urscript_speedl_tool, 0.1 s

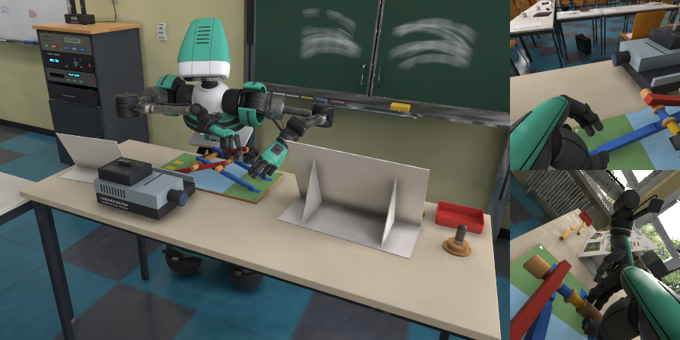R -73 625 1459, 19 92 -34, 86 -32 -40, 16, tips 15 29 124, 24 60 126, 6 60 125, -10 42 56, -22 41 51. L 13 639 1365, -50 84 21, 38 -1 92, 28, tips 15 -25 124, 24 -68 125, 6 -68 125, -10 -40 66, -22 -39 60. Base. Camera 715, 1 42 91, 100 -2 0

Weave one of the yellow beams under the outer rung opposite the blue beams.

speedl(in_tool([0.020, 0.001, 0.053, 0.26, 0.00, -0.09]), a=5) # right
rq_move(253) # right
set_thumb([0.000, 0.000, 0.000]) # right
set_index([0.000, 0.000, 0.000]) # right
set_middle([0.000, 0.000, 0.000]) # right
set_ring([0.000, 0.000, 0.000]) # right
set_little([0.000, 0.000, 0.000]) # right
speedl(in_tool([0.000, 0.000, 0.000, 0.00, 0.00, 0.00]), a=5) # left
rq_move(180) # left
set_thumb([0.000, 0.000, 0.000]) # left
set_index([0.000, 0.000, 0.000]) # left
set_middle([0.000, 0.000, 0.000]) # left
set_ring([0.000, 0.000, 0.000]) # left
set_little([0.000, 0.000, 0.000]) # left
set_base([0.000, 0.000, 0.00])
